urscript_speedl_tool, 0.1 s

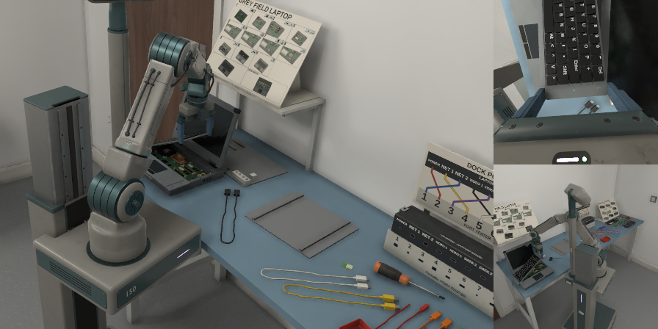R -108 844 1705, -2 100 1, 75 1 66, 108. Base. Camera 1013, 4 48 87, 100 -8 0

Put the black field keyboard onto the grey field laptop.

speedl(in_tool([-0.060, -0.005, 0.144, 0.00, 0.00, 0.00]), a=5)
rq_move(47)
set_base([0.000, 0.000, 0.00])
